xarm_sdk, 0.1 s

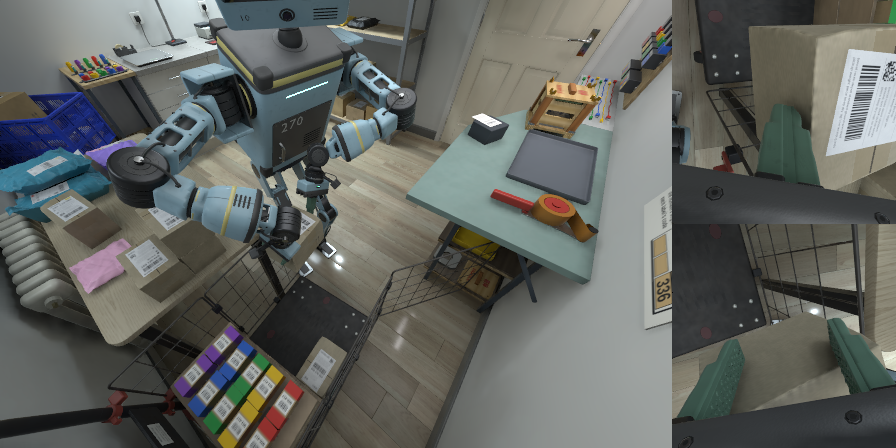R 365 -356 845, -38 -16 -91, -89 -22 41, 66. L 314 -167 856, 19 -43 -88, 1 -90 44, 0. Base. Camera 806 -484 1490, -47 43 -77, 68 73 -2
right.set_servo_cartesian([365.4, -355.7, 844.6, 156.0, -3.4, -74.5])
right.set_gripper_position(510)
left.set_servo_cartesian([314.1, -167.0, 856.2, 153.7, -9.6, 5.2])
left.set_gripper_position(0)
base.move(0.0, 0.0, 0.0)

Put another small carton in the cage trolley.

right.set_servo_cartesian([362.1, -349.6, 824.6, 155.8, -3.0, -74.5])
right.set_gripper_position(508)
left.set_servo_cartesian([314.2, -173.1, 840.0, 152.3, -9.9, 5.0])
left.set_gripper_position(2)
base.move(-0.1, -0.1, 0.0)
